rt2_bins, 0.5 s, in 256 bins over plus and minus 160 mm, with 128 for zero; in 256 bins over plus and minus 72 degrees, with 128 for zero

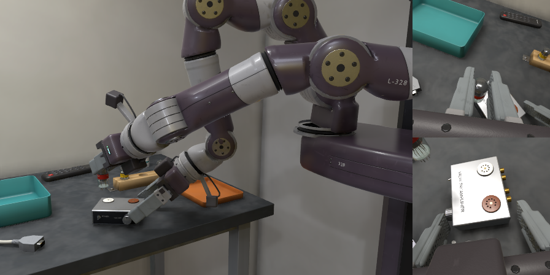R 366 -442 832, 55 -54 -64, -70 -72 0, 94. L 446 -453 937, 10 -86 -50, -99 -11 -1, 21. Camera 812 251 1160, -66 -72 -21, -74 68 1

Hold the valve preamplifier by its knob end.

0 128 128 125 128 128 128 0 128 128 128 128 128 128 217
